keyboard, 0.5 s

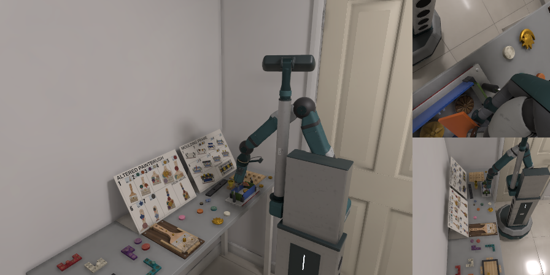R 171 771 1421, 12 77 63, -50 59 -63, 0, tips 14 38 125, 24 50 126, 7 55 125. Base. Camera 870, -1 33 94, 100 3 0

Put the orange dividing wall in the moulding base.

> a2 f5 s1 k1 e8 j3
